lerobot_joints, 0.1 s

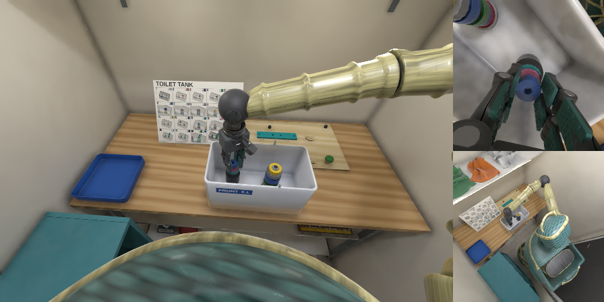R joints 109 19 73 122 100 73 -121, 517 101 187, 0 0 -100, -64 77 0, 28. Torso joints 677. Base. Camera 126 20 702, 63 17 -75, 26 -97 0
{"j1.pos": 108.9, "j2.pos": 18.9, "j3.pos": 73.4, "j4.pos": 121.8, "j5.pos": 100.4, "j6.pos": 72.5, "j7.pos": -121.4, "grip.pos": 25, "t1.pos": 677.0, "forward.pos": 0.0, "left.pos": 0.0, "turn_left.pos": 0.0}

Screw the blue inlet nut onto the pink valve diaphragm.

{"j1.pos": 108.8, "j2.pos": 18.9, "j3.pos": 73.3, "j4.pos": 121.8, "j5.pos": 100.2, "j6.pos": 72.3, "j7.pos": -121.3, "grip.pos": 17, "t1.pos": 676.9, "forward.pos": 0.0, "left.pos": 0.0, "turn_left.pos": 0.0}
